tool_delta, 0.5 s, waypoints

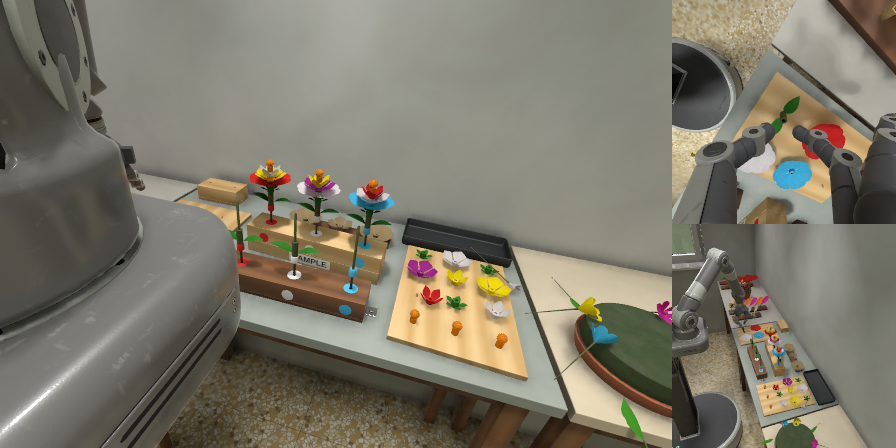R -440 354 599, -2 100 6, -30 -7 95, 23, tips 0 -24 176, 30 122 159, 0 22 178, -30 123 159. Base. Camera 451, 4 49 87, 100 -8 0

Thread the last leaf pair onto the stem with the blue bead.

R498500548500500501500t500500500i500502498m500500500r500503497 B500500500
